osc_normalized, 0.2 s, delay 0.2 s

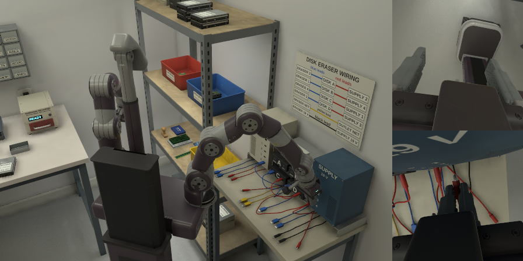R 200 -612 130, 25 -24 -94, -70 -71 0, 10. L 322 257 241, 0 0 -100, 0 -100 0, 94. Base. Camera -995 -553 1138, 81 29 -51, 31 -95 -4

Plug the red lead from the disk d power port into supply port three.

[0.084, 0.055, -0.043, -0.015, -0.003, -0.003, 1.00, 0.000, 0.000, 0.000, 0.000, 0.000, 0.000, -1.00, 0.000, 0.000, 0.000]
